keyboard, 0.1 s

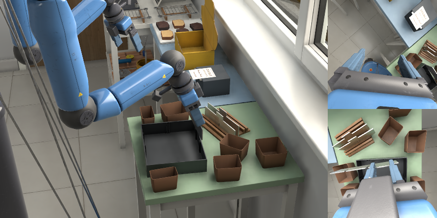R 81 891 1331, 34 93 11, 23 3 -97, 39. L -154 810 1704, 28 94 21, 76 -8 -64, 94. Base. Camera 1816, -2 54 84, 100 3 0

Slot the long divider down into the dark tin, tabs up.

R> a18 f2 s13 e2 x39
